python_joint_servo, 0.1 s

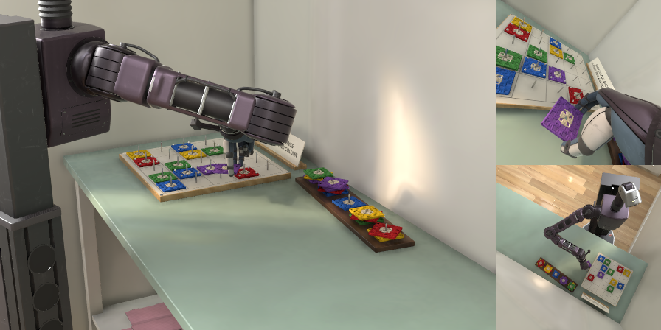R joints 64 59 -88 128 41 -55 48, 425 -117 80, 0 0 -100, 84 54 0, 55, tips 12 6 104, 20 73 105, 5 74 105, -8 35 50, -18 34 45. Torso joints 669. Base. Camera -774 -1384 717, 66 67 -34, 71 -70 -1
arm.servo_j([1.122, 1.024, -1.527, 2.232, 0.707, -0.967, 0.833])
arm.gripper.move(0.055)
arm.move_thumb(0.012, 0.006, 0.104)
arm.move_index(0.020, 0.073, 0.105)
arm.move_middle(0.005, 0.074, 0.105)
arm.move_ring(-0.008, 0.035, 0.050)
arm.move_little(-0.018, 0.034, 0.045)
torso.move(0.669)
base.move(0.000, 0.000, 0.000)

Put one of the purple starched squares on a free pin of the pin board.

arm.servo_j([1.145, 0.870, -1.547, 2.212, 0.722, -1.000, 0.798])
arm.gripper.move(0.040)
arm.move_thumb(0.013, 0.013, 0.104)
arm.move_index(0.021, 0.070, 0.105)
arm.move_middle(0.005, 0.070, 0.105)
